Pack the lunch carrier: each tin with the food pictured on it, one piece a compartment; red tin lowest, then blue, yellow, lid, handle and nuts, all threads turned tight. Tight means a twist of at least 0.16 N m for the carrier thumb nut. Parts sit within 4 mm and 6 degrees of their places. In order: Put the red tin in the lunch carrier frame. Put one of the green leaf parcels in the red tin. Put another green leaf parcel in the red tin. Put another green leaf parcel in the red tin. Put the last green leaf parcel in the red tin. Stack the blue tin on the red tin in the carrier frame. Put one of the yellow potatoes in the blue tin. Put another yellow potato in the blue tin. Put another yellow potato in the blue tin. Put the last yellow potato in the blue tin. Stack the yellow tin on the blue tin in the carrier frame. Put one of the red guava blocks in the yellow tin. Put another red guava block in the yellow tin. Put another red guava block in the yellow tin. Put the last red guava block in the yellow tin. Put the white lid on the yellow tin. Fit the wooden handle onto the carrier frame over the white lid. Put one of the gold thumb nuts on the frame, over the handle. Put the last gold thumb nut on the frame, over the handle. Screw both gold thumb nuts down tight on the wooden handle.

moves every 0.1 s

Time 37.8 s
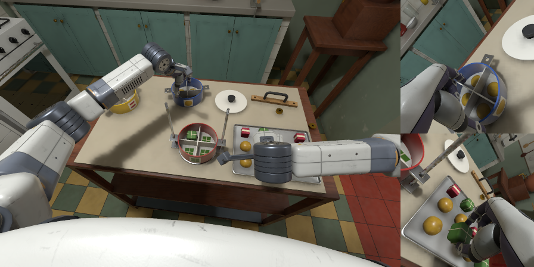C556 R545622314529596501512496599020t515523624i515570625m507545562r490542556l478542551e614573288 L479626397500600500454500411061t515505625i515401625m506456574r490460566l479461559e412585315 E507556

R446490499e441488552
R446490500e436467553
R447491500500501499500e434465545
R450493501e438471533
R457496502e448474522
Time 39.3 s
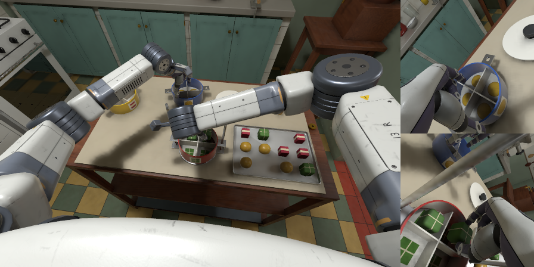C556 R503628341530595500512496599020t515523624i515570625m507545562r490542556l478542551e565555316 L479627397500600500454500411061t515505625i515401625m506456574r490460566l479461559e412585315 E507556

R501514499t500505499i500496499
R500506500t500501500i500500501
Rt500498500i500502500
R500500500t500497500i500502500
Rt500498500
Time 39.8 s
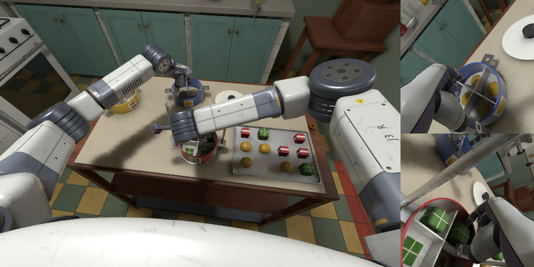C556 R503630341530595500512496599023t515521624i515573625m507545562r490542556l478542551e565557316 L479627397500600500454500411061t515505625i515401625m506456574r490460566l479461559e412586315 E507556

hold
Rm500499505r500499504l500498504
Rm500498507l500499503
Rm500498508r500499507l501498506
Rm500500506l500500503
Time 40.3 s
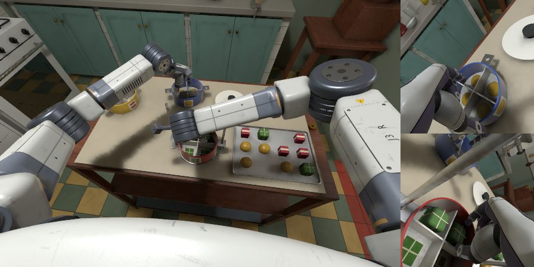C556 R503630341530595500512496599023t515520624i515573625m507543570r490541562l478540556e565557316 L479627397500600500454500411061t515505625i515401625m506456574r490460566l479461559e412586315 E507556

Rm500500505r500500504l500500503
R500499500l500500502
R500490499r500500502
R499482494500500501500t500499500i500501500
R495483477501500504500l500500501
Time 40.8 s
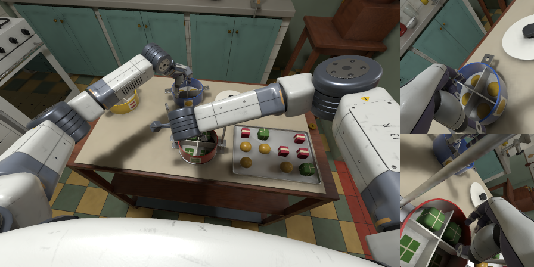C556 R503627340529596500512496599023t515520624i515574625m507543574r490541565l478540558e566556316 L479627397500600500454500411061t515505625i515401625m506456574r490460566l479461559e412585315 E507556

R492491459501500507500e501500500
R496497448501499509500
R504499449501499510500t500499500i500501500l501499501
R518500462501500509500
R531500476500500508500t500499500
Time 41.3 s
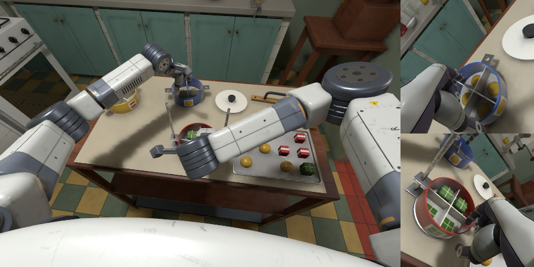C556 R505624317514599503512495599025t515519624i515575625m507543574r490541566l479539560e571558315 L480626397500600500454500411061t515505625i515401625m506456574r490460566l479461559e412585315 E507556

R541500490500500507500e551496486
R545501498500500508500t500499500i500501500e559490480
R545502507501500508500
R545503513501500507500
R541502517501500506500
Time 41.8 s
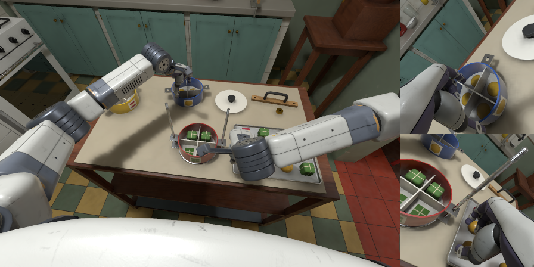C556 R527625319500600504513496599027t515518624i515576625m507543574r490541566l479539560e601555304 L479626397500600500454500411061t515505625i515401625m506456574r490460566l479461559e412585315 E507556

R535502519501500506500t500499500e547491466
R536503525501499507500e542491462
R540504531501499508500t500498500i500501500e543490457
R544504535501500508500
R545503537501500509500i500501500
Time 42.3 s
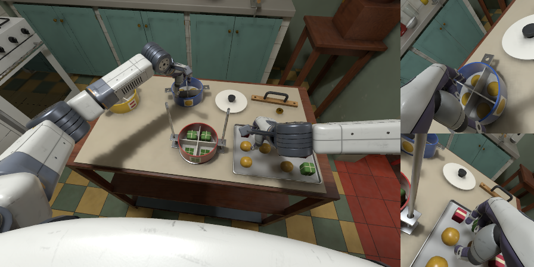C556 R546626333488599506512496599029t514516624i515577625m507543574r490541566l479539560e623551284 L479626397500600500454500411061t515505625i515401625m506456574r490460566l479461559e412585315 E507556

R543502538501500509500i500501500
R539503536501500509500
R528508526501500506500e508500486
R517511516501500504500e503500495
R507509506e500503499
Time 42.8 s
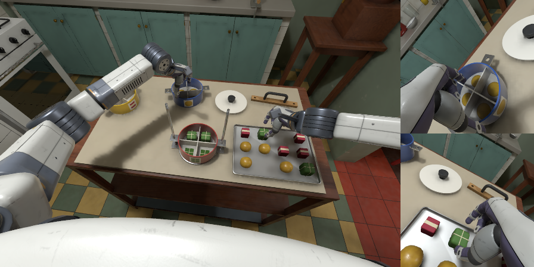C556 R561630347476597507512496599029t514516624i515578625m507543574r490541566l479539560e630550273 L479626397500600500454500411061t515505625i515401625m506456574r490460566l479461559e412585315 E507556

Re500502500
hold
hold
R499500500
R500504500
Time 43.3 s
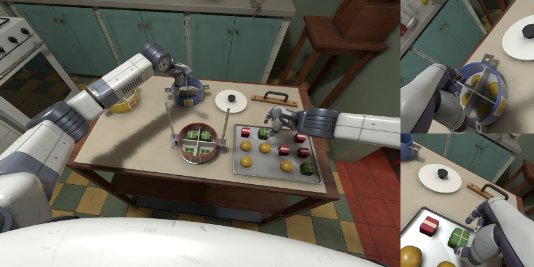C556 R561630347476597507513496599029t514516624i515578625m507543574r490541566l479539560e630550273 L479626397500600500454500411061t515505625i515401625m506456574r490460566l479461559e412585315 E507556

R500510500
R500514500
R500515500
R500512500
hold
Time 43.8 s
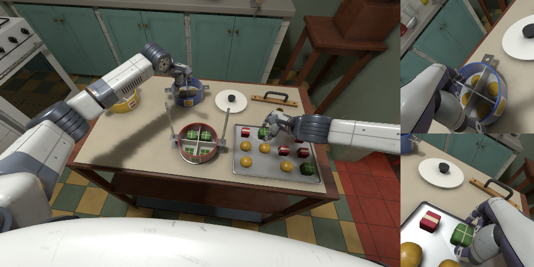C556 R561636347476597507513496599029t514516624i515578625m507543574r490541566l479539560e629554274 L479626397500600500454500411061t515505625i515401625m506456574r490460566l479461559e412585315 E507556

hold
hold
Rt501505500i500495500
hold
Rt500505500i500495500
Rt500504500i500495500
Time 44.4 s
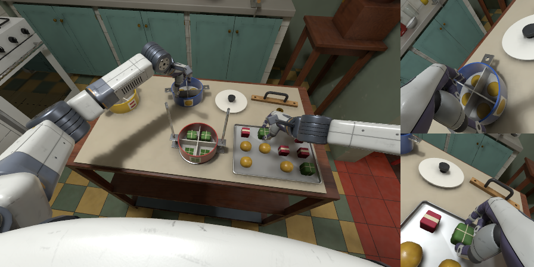C556 R561636347476597507513496599023t515520624i515573625m507543574r490541566l479539560e629554274 L479626397500600500454500411061t515505625i515401625m506456574r490460566l479461559e412585315 E507556

Rt500504500i500495500
Rt500504500i500497500
Rt500503499i500496499
Rt500507498i501492498m500500498r500500497l500500498
R500499500t500508498i501491498m500500497
R500496500t501509498i501491498m500500497r500500497l501500497
R500490500m500500497r500500497l501501497
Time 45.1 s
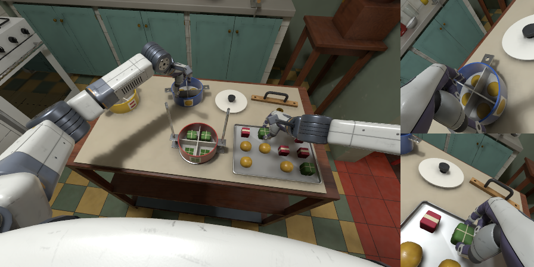C556 R561635347476597507513496599019t515522624i515570625m507543571r490540563l479539558e629554274 L479626397500600500454500411061t515505625i515401625m506456574r490460566l479461559e412585315 E507556

R500483500m500500497r500500497
R500479500m500500497r500500497l500500498
R500479500m500500497r500500497l500500498
R500484500e502488498
R500492500m500500497r500501497l500501498
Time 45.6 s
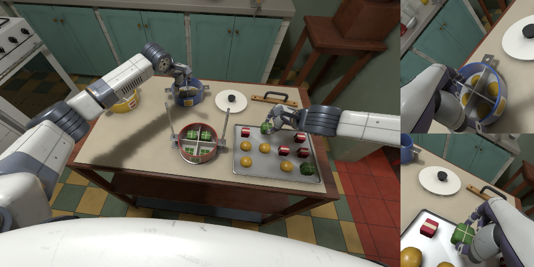C556 R561627347476597507513496599019t515522624i515570625m507543567r490540559l479540554e630549272 L479626397500600500454500411061t515505625i515401625m506456574r490460566l479461559e412585315 E507556

hold
hold
Rm500501498r499501499l500501498
R499499499
R494495495
R486491488m500501499r500501499
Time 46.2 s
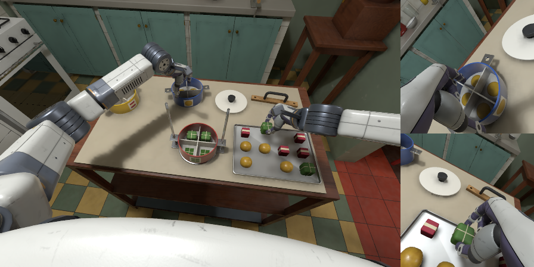C556 R561626347476597507513496599020t515522624i515570625m507544563r490542556l478541551e630549272 L479626397500600500454500411061t515505625i515401625m506456574r490460566l479461559e412585315 E507556

R474490477
R464492467
R458494462e489507517
R456494461e485507523
R457494464e482506528
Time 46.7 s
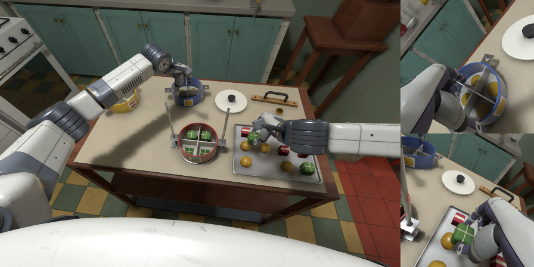C556 R543622330477597507513496599020t515522624i515570625m507545563r490543556l478541551e627551278 L479626397500600500454500411061t515505625i515401625m506456574r490460566l479461559e412585315 E507556

R457493467e477506533
R463495473
R467495479
R462495483
R455495485e452508541
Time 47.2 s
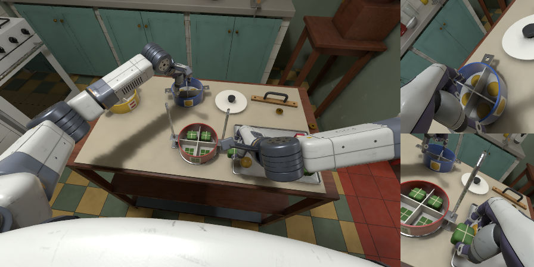C556 R523619317476597507513496599020t515522624i515570625m507545563r490543556l478541551e613556294 L479626397500600500454500411061t515505625i515401625m506456574r490460566l479461559e412585315 E507556

R457497493
R461499502
R460500513
R456500522e455503522
R453501529e455501520
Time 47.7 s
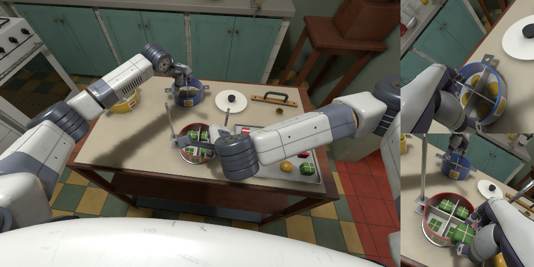C556 R502618320476597507513496599020t515522624i515570625m507545563r490543556l478541551e590559309 L479626397500600500454500411061t515505625i515401625m506456574r490460566l479461559e412585315 E507556

R456505531e459502515
R471516523e474509508
R488526511
R499527503501499500500
R501518501t500506499i501493499
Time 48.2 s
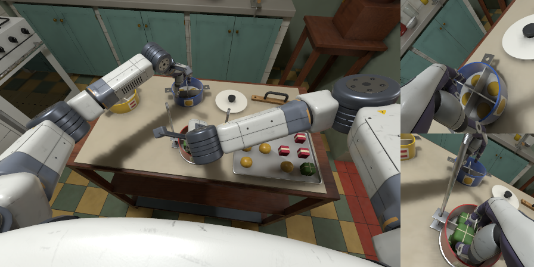C556 R489626329477597507512496599020t515522624i515570625m507545563r490543556l478541551e578563312 L480626397500600500454500411061t515505625i515401625m506456574r490460566l479461559e412585315 E507556

R500510500t500502500i500498500
Rt500499500i500501500
Rt500498500i500502500
hold
hold
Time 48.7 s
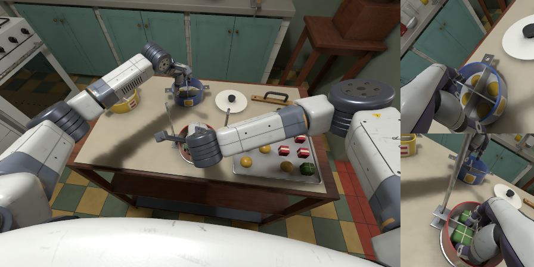C556 R489629329477597507512495599023t515520624i515572625m507545563r490543556l478541551e578565312 L480626397500600500454500411061t515505625i515401625m506456574r490460566l479461559e412585315 E507556

Ri500501500m500499503r500499502l500499501
Ri500501500m500499507r500497503l500498505
Ri500501500m500498507r500498506l500499504
Rm500499507r500499504l500499503
Rm500500505r500500503l501499504
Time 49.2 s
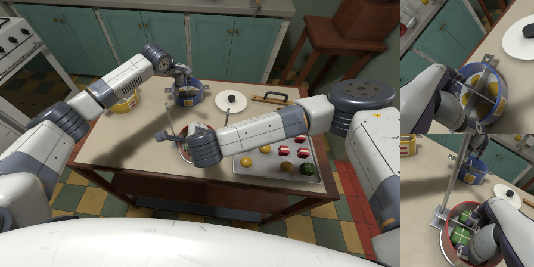C556 R489629329477597507512495599023t515520624i515573625m507543569r490540560l478540555e578565312 L479626397500600500454500411061t515505625i515401625m506456574r490460566l479461559e412585315 E507556

Rr500500502l501499504
R502495499r500500502l501500504
R504486497m499500501r500500502
R513483490499501498500t500499500i500501500r500500502e508486500
R526489478499501495500r500500502e514486498
